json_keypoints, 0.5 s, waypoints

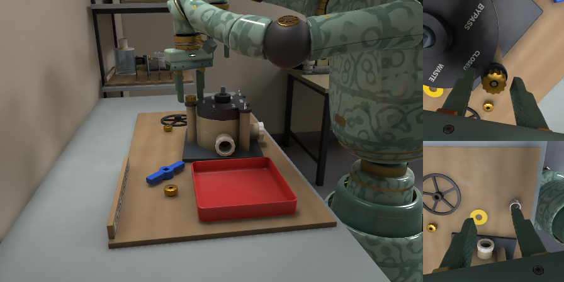R 461 -262 220, -1 -1 -100, -97 -24 1, 44. L 573 -4 152, -1 -1 -100, 94 34 -2, 44. Base. Camera 621 858 372, -11 -92 -37, -99 12 -2
{"right": {"points": [462.0, -260.8, 339.9, 492.3, -253.9, 219.7, 430.3, -269.3, 220.1]}, "left": {"points": [574.4, -2.2, 272.1, 602.8, 6.9, 151.6, 543.0, -14.7, 152.6]}, "base": [0.0, 0.0, 0.000]}

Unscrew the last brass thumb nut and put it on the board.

{"right": {"points": [462.1, -260.7, 339.8, 492.4, -253.8, 219.6, 430.4, -269.2, 220.1]}, "left": {"points": [574.3, -1.7, 272.5, 582.3, 0.2, 152.4, 563.3, -7.0, 152.7]}}
